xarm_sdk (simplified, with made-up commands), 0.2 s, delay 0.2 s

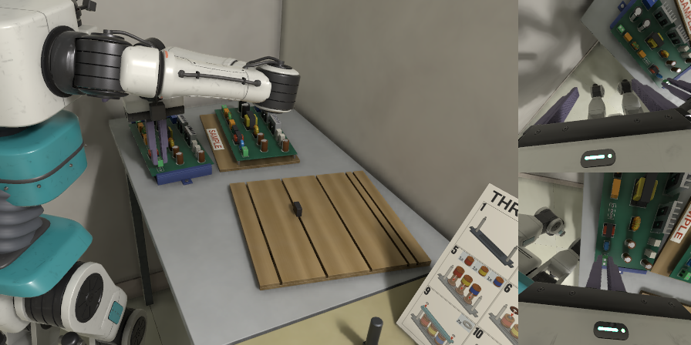R 286 -204 58, 0 0 -100, 61 -80 0, 12. L 345 22 176, 0 0 -100, 0 -100 0, 128. Base. Camera -607 -643 643, 82 17 -54, 23 -97 3
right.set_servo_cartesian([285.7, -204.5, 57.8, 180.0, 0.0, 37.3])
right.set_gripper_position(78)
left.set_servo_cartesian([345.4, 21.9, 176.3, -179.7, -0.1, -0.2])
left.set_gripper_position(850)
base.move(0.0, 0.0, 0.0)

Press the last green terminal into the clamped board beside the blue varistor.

right.set_servo_cartesian([285.9, -204.6, 46.1, 180.0, 0.1, 37.3])
right.set_gripper_position(0)
